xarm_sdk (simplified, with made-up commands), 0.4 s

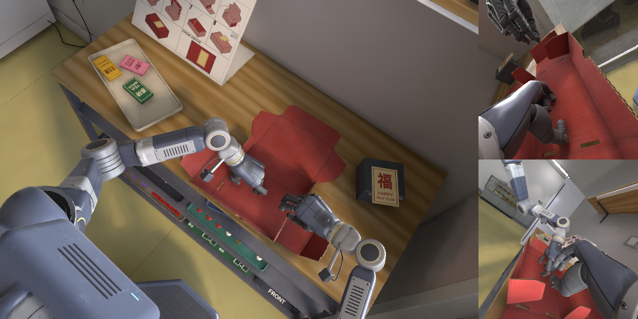R 500 -91 931, 4 59 -81, 4 81 59, 16, tips 16 30 122, 23 61 123, 6 61 123, -10 41 61, -21 40 55. L 518 51 819, 1 -1 -100, -23 97 -1, 27, tips 16 -18 106, 16 -76 107, 6 -44 74, -10 -40 66, -21 -39 59. Base. Camera 121 -151 1889, 38 23 -89, 65 -76 8
right.set_servo_cartesian([499.7, -91.2, 930.8, 143.9, 0.3, 176.7])
right.set_gripper_position(138)
right.move_thumb(16.0, 30.1, 122.2)
right.move_index(22.5, 60.5, 123.4)
right.move_middle(5.8, 60.9, 123.0)
right.move_ring(-9.6, 41.1, 61.0)
right.move_little(-21.4, 40.3, 55.2)
left.set_servo_cartesian([518.1, 50.6, 818.7, -179.4, 0.5, -167.0])
left.set_gripper_position(236)
left.move_thumb(16.0, -18.0, 106.4)
left.move_index(16.2, -75.7, 107.3)
left.move_middle(6.3, -43.6, 74.1)
left.move_ring(-9.7, -39.8, 66.4)
left.move_little(-21.3, -39.0, 59.4)
base.move(0.0, 0.0, 0.0)

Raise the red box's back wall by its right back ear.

right.set_servo_cartesian([578.6, -103.0, 928.2, 162.4, 4.9, 180.4])
right.set_gripper_position(232)
right.move_thumb(15.0, 25.7, 124.2)
right.move_index(23.5, 67.0, 125.4)
right.move_middle(5.8, 67.2, 124.9)
right.move_ring(-9.6, 40.2, 66.2)
right.move_little(-21.4, 39.3, 59.3)
left.set_servo_cartesian([515.5, 51.5, 805.1, -180.0, -0.1, -167.5])
left.set_gripper_position(264)
left.move_thumb(15.6, -16.0, 107.4)
left.move_index(16.2, -78.7, 110.3)
left.move_middle(6.3, -43.6, 74.5)
left.move_ring(-9.7, -39.8, 66.5)
left.move_little(-20.9, -39.1, 59.0)
base.move(-0.1, -0.2, 0.0)
